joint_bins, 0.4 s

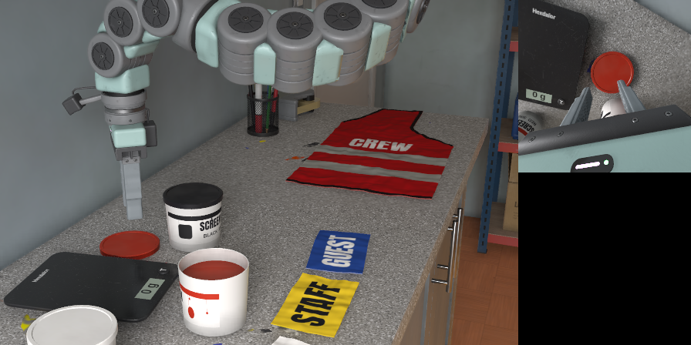R joints 24 5 -29 24 -60 -37 -44, 567 -26 86, -1 0 -100, 23 -97 0, 49. Torso joints 522. Base. Camera 399 1073 539, -3 -94 -34, -100 4 0

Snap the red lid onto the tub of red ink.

154 127 127 120 135 136 113 247 127 128 128 128
